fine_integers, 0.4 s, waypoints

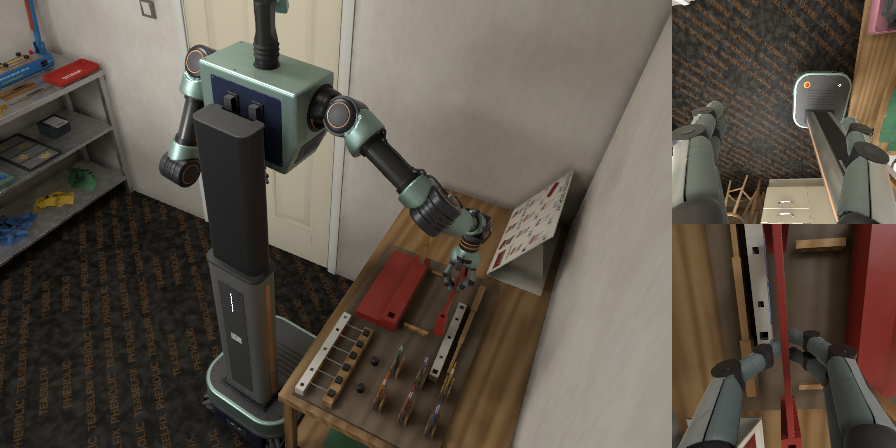R 225 -589 119, -21 -2 -98, -10 99 0, 2, tips 0 -9 145, 12 10 146, -12 10 146. L 242 255 185, 0 4 -100, -5 -100 -4, 126, tips 0 75 145, 12 -74 147, -12 -74 147. Base. Camera -930 -820 1329, 65 38 -66, 55 -84 5
22501,-58903,11858,1521,-29252,167,154,0,-880,14491,1151,975,14636,-1152,993,14623,24231,25481,18547,-30958,747,21,12610,0,7513,14545,1151,-7407,14654,-1151,-7407,14654,0,0,0

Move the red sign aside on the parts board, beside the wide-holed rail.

22465,-59050,8778,1365,-29247,-609,17,0,1770,12851,1152,-1305,13520,-1151,-1097,13558,24227,25480,18544,-30969,746,19,12610,0,7515,14544,1152,-7410,14652,-1152,-7410,14652,0,8,1
